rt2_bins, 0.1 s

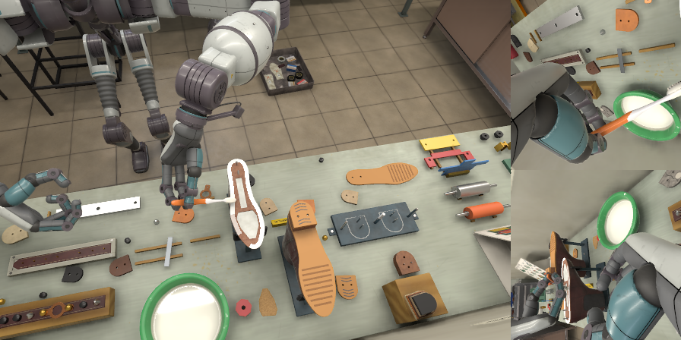R 841 0 299, -25 97 -1, 78 19 -59, 16, tips 24 33 133, 26 84 136, 9 54 93. L 917 223 289, 93 -14 -35, 35 64 68, 3, tips 21 -45 154, 31 -68 154, 6 -69 156. Base. Camera 1229 277 909, -48 16 -86, 27 96 3

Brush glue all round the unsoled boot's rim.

0 128 128 128 128 128 128 220 128 128 128 128 128 128 128 128 128 124 130 129 125 128 127 255 128 128 128 128 128 128 128 128 128 128 128 128
